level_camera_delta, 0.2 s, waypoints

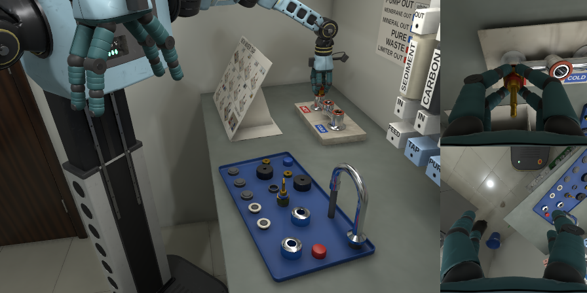R -126 141 411, 0 100 0, 61 0 79, 112, tips 19 -66 131, 19 66 131, -19 66 131, -19 -66 131. L 341 480 1184, 0 100 0, 3 0 -100, 3, tips 19 9 130, 19 -10 130, -19 -10 130, -19 10 130. Base. Camera 586, -4 51 86, 100 7 0

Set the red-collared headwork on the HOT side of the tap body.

R500500500500500500500 L500500500500621500497t499496498i500510496m500509496r500489496 B500500500
